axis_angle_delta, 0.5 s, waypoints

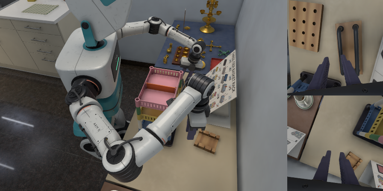R 450 -291 321, 0 0 -100, 0 100 0, 24. L 503 237 113, -25 0 -97, 97 -1 -25, 33. Base. Camera 316 -692 969, -6 68 -73, 100 3 -5

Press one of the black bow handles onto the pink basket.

right position: -0.1 0.0 0.0; rotation: -0.43 0.35 -0.83 0.4
left position: 0.5 0.0 -1.2; rotation: -0.03 -0.03 -1.00 2.8
